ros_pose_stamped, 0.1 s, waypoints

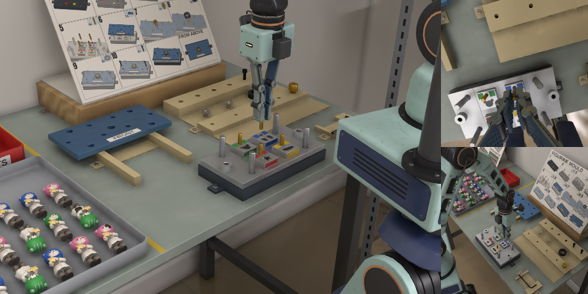R 378 128 904, 0 0 -100, 26 -97 0, 6. Base. Camera -579 741 1436, 77 -42 -48, -47 -88 2
pose: {position: {x: 0.3782, y: 0.1282, z: 0.9042}, orientation: {x: -0.991, y: -0.130, z: -0.002, w: 0.001}}
gripper: {position: 0.0063}
base: {forward: 0.0000, left: 0.0000, turn_left: 0.000}

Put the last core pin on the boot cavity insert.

pose: {position: {x: 0.3782, y: 0.1282, z: 0.8982}, orientation: {x: -0.990, y: -0.138, z: -0.003, w: 0.001}}
gripper: {position: 0.0000}
base: {forward: -0.0002, left: -0.0004, turn_left: 0.000}
